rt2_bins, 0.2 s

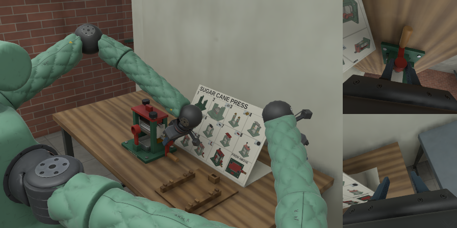R 717 -619 205, 54 -20 -82, -35 -94 0, 58. L 693 -117 94, 15 60 -78, -97 25 1, 31. Base. Camera -270 -845 784, 73 54 -42, 60 -80 0

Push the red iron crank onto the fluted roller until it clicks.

0 128 128 128 128 128 128 120 129 132 128 128 128 128 255 128 128 128
